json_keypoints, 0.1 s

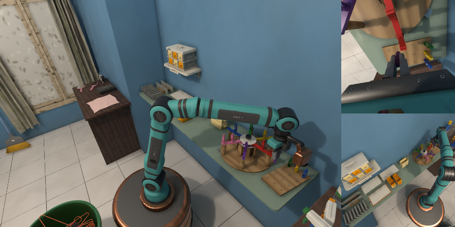R 758 -54 980, 0 0 -100, 81 59 0, 9. Base. Camera 455 -783 1718, -22 81 -55, 98 19 -11
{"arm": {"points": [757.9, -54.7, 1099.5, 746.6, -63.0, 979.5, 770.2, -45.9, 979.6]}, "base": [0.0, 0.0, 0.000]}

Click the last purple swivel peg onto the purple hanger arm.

{"arm": {"points": [686.8, -67.1, 1115.6, 678.9, -73.0, 995.6, 695.0, -61.0, 995.6]}, "base": [0.2, 0.0, 0.000]}
